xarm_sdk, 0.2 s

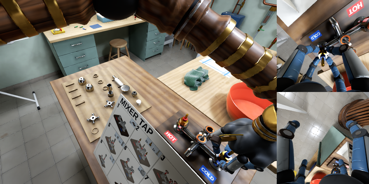R 558 -416 322, 0 0 -100, 0 100 0, 195, tips 0 -110 179, 109 0 179, 0 109 179, -109 0 179. L 798 50 107, 0 0 -100, -42 91 0, 38, tips 0 29 179, 29 0 179, 0 -29 179, -29 0 179. Base. Camera 439 43 569, 32 62 -71, 91 -41 4
right.set_servo_cartesian([557.5, -416.3, 322.5, -179.9, -0.1, -180.0])
right.set_gripper_position(850)
right.move_thumb(0.0, -109.6, 178.9)
right.move_index(109.4, 0.0, 179.0)
right.move_middle(0.0, 109.4, 179.0)
right.move_ring(-109.4, 0.0, 179.0)
left.set_servo_cartesian([798.2, 50.0, 106.6, -179.7, 0.0, -154.9])
left.set_gripper_position(167)
left.move_thumb(0.0, 28.9, 179.2)
left.move_index(28.6, -0.4, 179.0)
left.move_middle(-0.5, -29.1, 178.8)
left.move_ring(-29.3, -0.2, 178.9)
base.move(0.0, 0.0, 0.0)

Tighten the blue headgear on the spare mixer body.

right.set_servo_cartesian([557.4, -416.5, 322.5, -179.9, -0.1, -180.0])
left.set_servo_cartesian([798.0, 50.4, 106.6, -179.8, 0.0, -156.9])
left.set_gripper_position(123)
left.move_thumb(0.0, 23.3, 179.2)
left.move_index(23.7, -0.4, 178.9)
left.move_middle(-0.5, -24.1, 178.8)
left.move_ring(-24.6, -0.2, 178.9)
